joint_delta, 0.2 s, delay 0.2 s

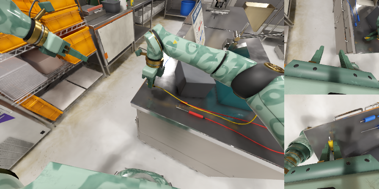R joints 94 5 -81 76 -137 117 -39, 527 26 63, 0 2 -100, 94 -34 -1, 12. L joints 90 79 -60 119 -114 84 -14, 513 326 196, 52 -30 -80, -50 -87 0, 50. Torso joints 251. Base. Camera 178 13 428, 60 10 -79, 16 -99 0

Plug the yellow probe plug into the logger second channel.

R598540515505548574399488 L500499500500499500500500 B500500500
